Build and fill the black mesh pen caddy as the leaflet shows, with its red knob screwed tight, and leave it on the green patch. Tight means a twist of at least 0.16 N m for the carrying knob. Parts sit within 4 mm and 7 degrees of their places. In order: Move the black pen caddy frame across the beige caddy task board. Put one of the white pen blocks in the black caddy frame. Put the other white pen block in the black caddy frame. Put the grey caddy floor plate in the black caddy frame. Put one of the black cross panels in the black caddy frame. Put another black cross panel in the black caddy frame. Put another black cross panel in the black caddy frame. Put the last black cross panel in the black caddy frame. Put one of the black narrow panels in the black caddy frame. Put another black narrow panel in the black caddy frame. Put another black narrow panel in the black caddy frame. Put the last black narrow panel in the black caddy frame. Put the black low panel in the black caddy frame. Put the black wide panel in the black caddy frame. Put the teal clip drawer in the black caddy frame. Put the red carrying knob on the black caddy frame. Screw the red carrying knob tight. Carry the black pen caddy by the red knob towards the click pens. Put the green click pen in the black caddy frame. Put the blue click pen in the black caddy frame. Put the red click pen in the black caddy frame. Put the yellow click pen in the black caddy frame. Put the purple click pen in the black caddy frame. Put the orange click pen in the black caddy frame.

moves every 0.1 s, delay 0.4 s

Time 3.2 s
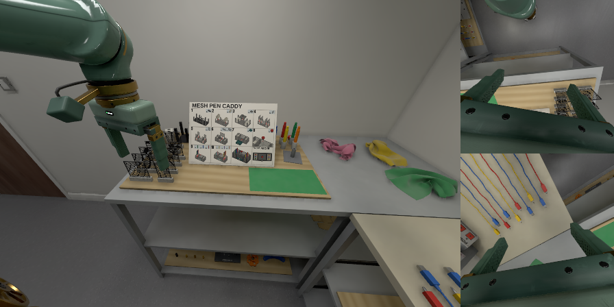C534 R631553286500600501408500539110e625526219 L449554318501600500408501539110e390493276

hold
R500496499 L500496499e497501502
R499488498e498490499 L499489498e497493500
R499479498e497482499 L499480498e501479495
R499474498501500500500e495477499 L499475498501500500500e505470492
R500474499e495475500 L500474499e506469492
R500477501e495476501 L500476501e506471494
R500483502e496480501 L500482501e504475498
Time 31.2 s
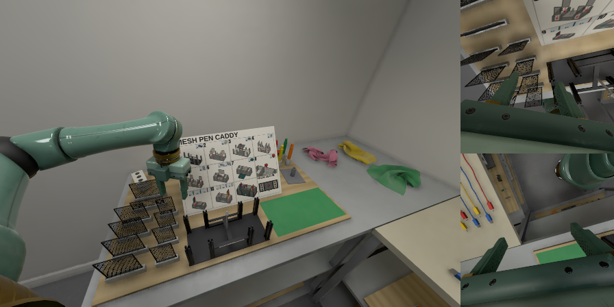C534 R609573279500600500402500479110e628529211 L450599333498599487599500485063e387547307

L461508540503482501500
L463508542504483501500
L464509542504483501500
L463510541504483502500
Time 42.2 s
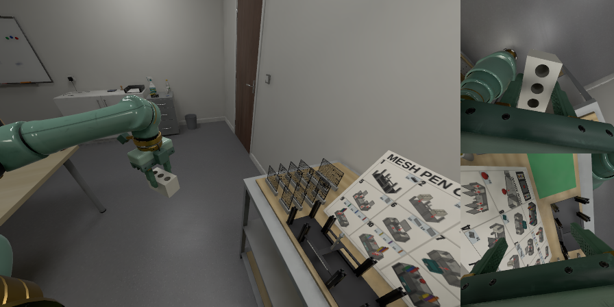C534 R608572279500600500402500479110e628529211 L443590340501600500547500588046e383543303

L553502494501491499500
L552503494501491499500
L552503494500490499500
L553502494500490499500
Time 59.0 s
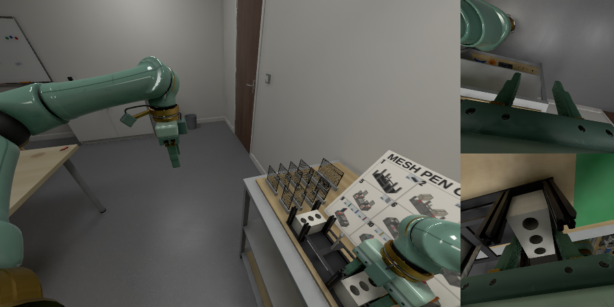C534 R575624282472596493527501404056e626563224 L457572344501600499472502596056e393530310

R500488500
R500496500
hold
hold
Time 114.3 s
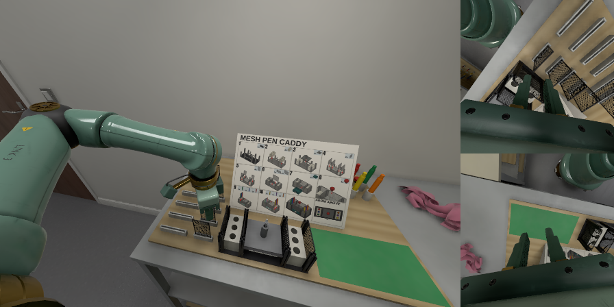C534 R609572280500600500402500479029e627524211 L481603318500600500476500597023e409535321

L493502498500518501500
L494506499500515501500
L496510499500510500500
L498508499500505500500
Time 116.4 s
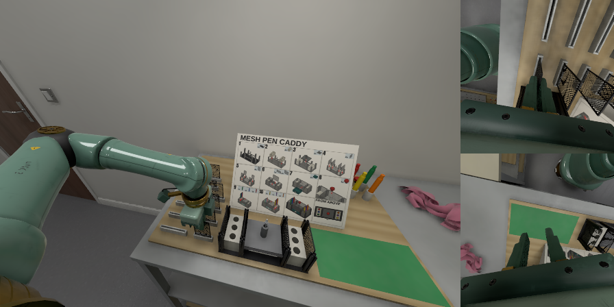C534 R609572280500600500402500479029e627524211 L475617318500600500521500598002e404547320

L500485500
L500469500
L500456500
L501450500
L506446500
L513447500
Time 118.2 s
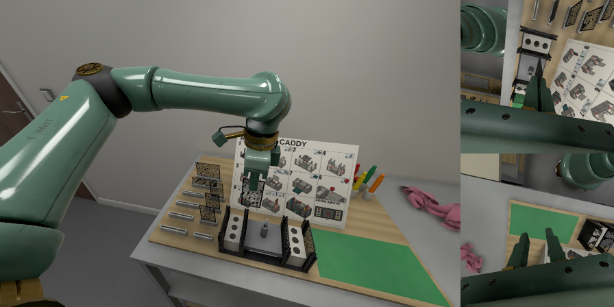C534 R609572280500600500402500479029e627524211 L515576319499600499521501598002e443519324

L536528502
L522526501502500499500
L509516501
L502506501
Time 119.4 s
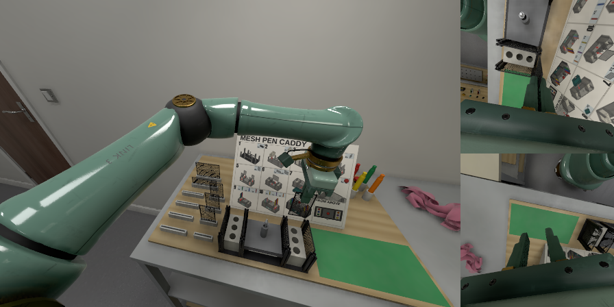C534 R609572280500600500402500479029e627524211 L549592320501600500522500598002e476532319

L500540499
L499539498e503520500
L499529498e501515500
L500518498
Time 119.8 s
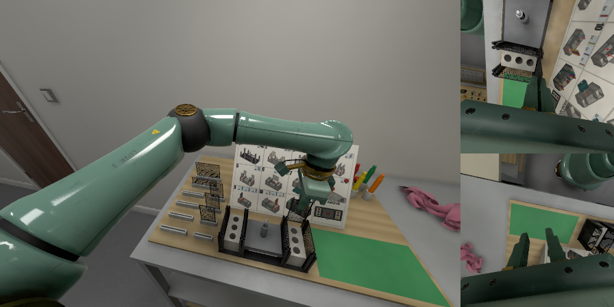C534 R609572280500600500402500479029e627524211 L549599320501600499523501597002e476537320

L499508498
L499504498
hold
hold
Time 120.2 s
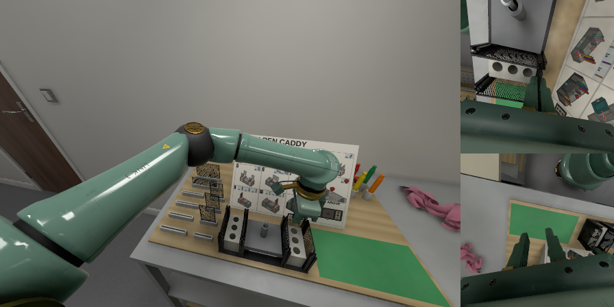C534 R609572280500600500402500479029e627524211 L549615320501600499523501597002e477546320

L499504498500501500511
hold
hold
hold
hold
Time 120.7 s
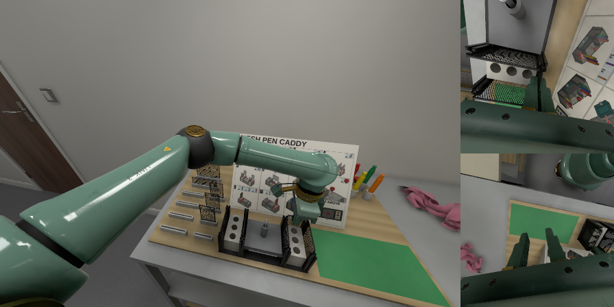C534 R609572280500600500402500479029e627524211 L549616320501600499523501597004e477546320

hold
hold
L500499500
hold
L500499500
L500499501
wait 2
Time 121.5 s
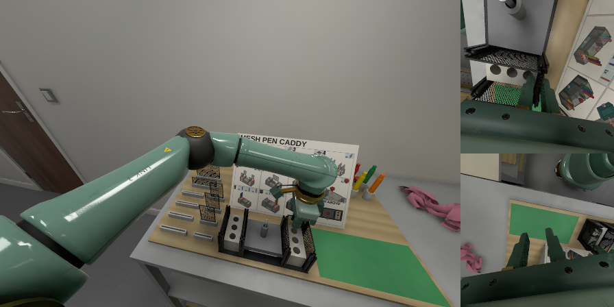C534 R609571280500600500402500479029e627524211 L549617320501600499523501597013e477547320

hold
L500482499
L498466499
L487460502500499500500
L473466504
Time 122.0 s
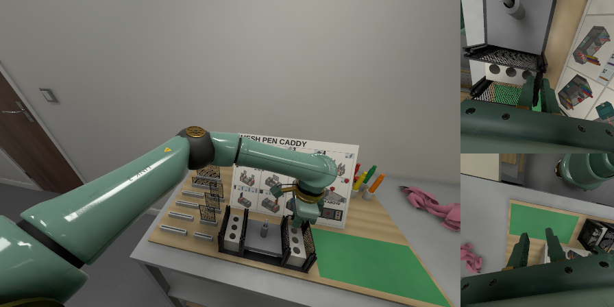C534 R609571280500600500402500479029e627524211 L549617320501600499523501597013e477547320

L458476507
L448487508499500501510
L443492509
L442494509
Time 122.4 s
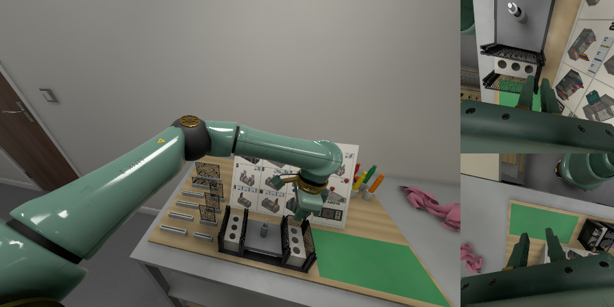C534 R609572280500600500402500479029e627524211 L547606320501600499523500597013e474540321

L442498509
L442502509500499501500
L442506509
L442509509
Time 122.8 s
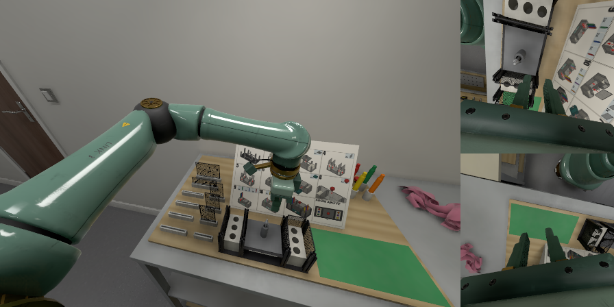C534 R609571280500600500402500479029e627524211 L528599323501600499523501597023e455534327

L442511509
L445512508
L456515506
L470517504
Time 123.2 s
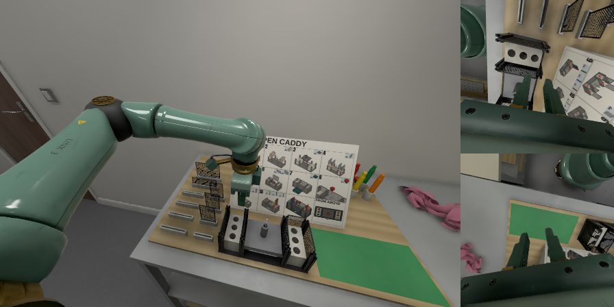C534 R609571280500600500402500479029e627524211 L501599328501600500522500598023e425535326

L485512502
hold
L499500500
hold
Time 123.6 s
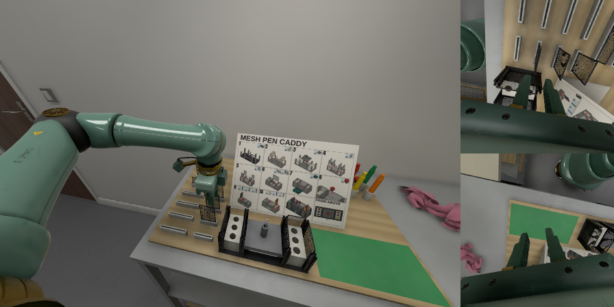C534 R609571280500600500402500479029e627524211 L482604331501600500522500598023e410539322

L499502499
L499512498
L499522497500499501500
L499524497
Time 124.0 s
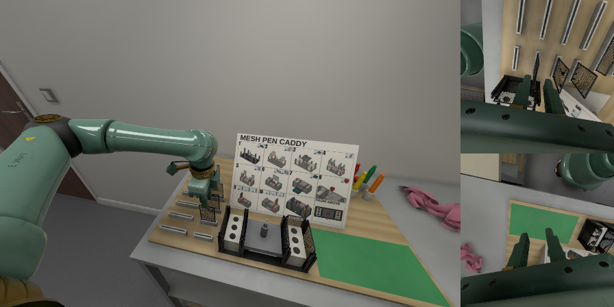C534 R609571280500600500402500479029e627524211 L478607332501600500522500598023e407541321

L500519498
L500510499
hold
hold
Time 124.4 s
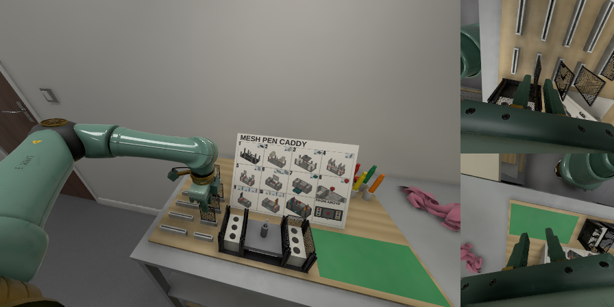C534 R609571280500600500402500479029e627524211 L478613331499600500521501598023e407543321

L500500500500500500477
hold
hold
hold
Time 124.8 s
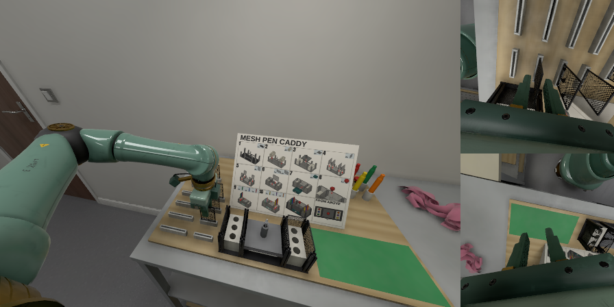C534 R609571280500600500402500479029e627524211 L478617331499600500521500598023e408546322

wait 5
L499500499
hold
hold
L500486499
L500471499
L502457498
L505451497
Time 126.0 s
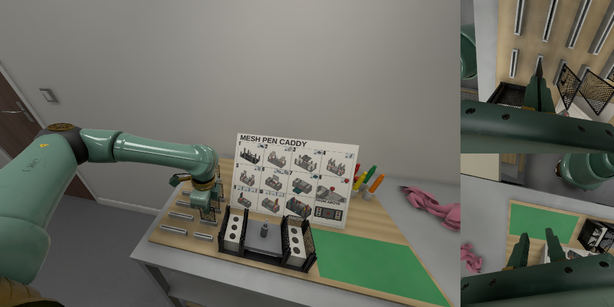C534 R609571280500600500402500479029e627524211 L478617331500600500521500598002e408546322

L512448494
L519449491e516466500
L528455486e527465503
L536464481500500500500
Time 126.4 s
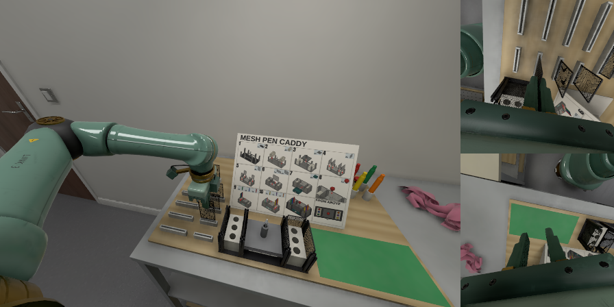C534 R609571280500600500402500479029e627524211 L478604331500600500521500598002e407538321

L543475477
L547484475
L549488475
L550489474
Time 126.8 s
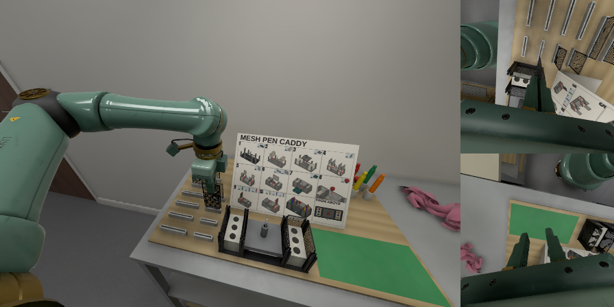C534 R609571280500600500402500479029e627524211 L486586327499600500521500598002e414527321

L550492473
L549496474501500499500
L549505475
L548514475
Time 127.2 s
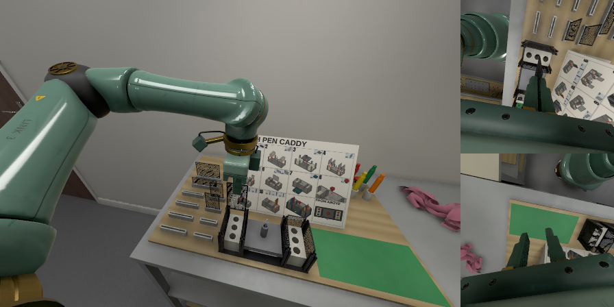C534 R609571280500600500402500479029e627524211 L507577316499600500521501598002e439516323

L546522476
L542526479
L530528484
L518526490
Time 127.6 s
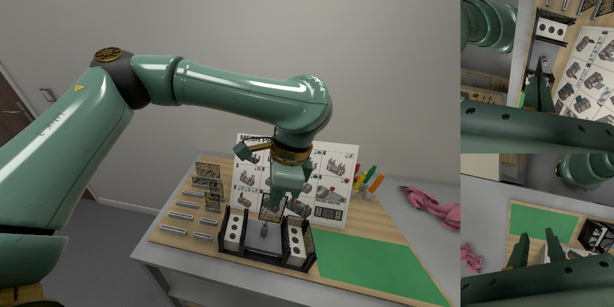C534 R609571280500600500402500479029e627524211 L525576306499600500521500598002e455514321

L508516496
L502506500
hold
hold
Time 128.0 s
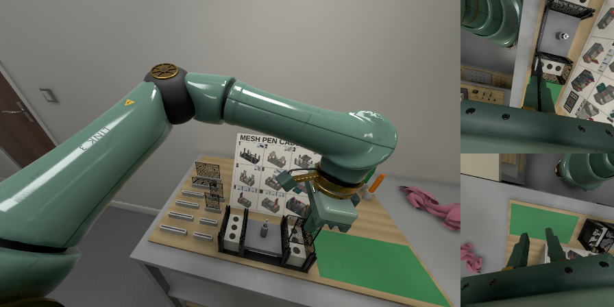C534 R609571280500600500402500479029e627524211 L542587297499600500521501598002e474520317

L498503500
L497506501
L498511501499500499500
L499517501
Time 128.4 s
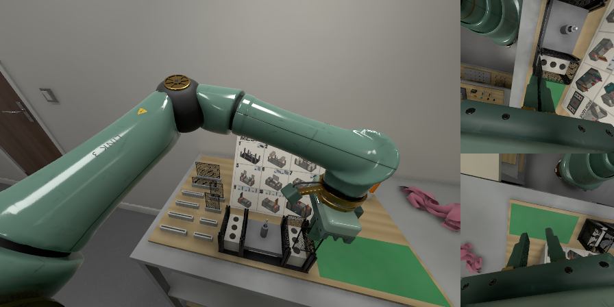C534 R609571280500600500402500479029e627524211 L544591296500600500521500598002e476523317

L499527500500500500500
L500536499
L500540499
L500539499
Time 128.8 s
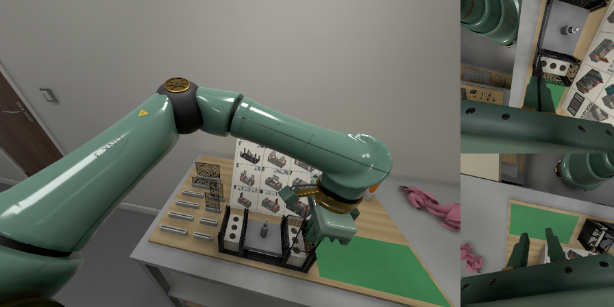C534 R609571280500600500402500479029e627524211 L544593296500600499521501598002e476524317

L499529499
L499518499
L499508499
hold
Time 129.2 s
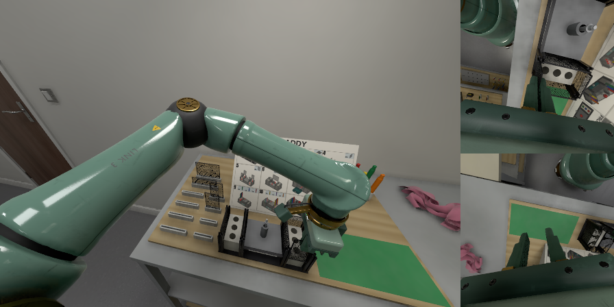C534 R609571280500600500402500479029e627524211 L544610296500600499521501598002e478536319

hold
L499505499500500500511
hold
L500501500
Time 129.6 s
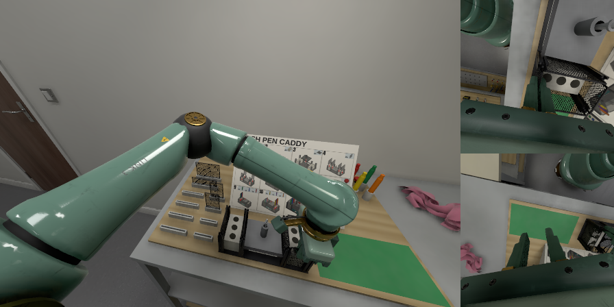C534 R609571280500600500402500479029e627524211 L544615296500600500521500598002e479539319

hold
hold
hold
hold
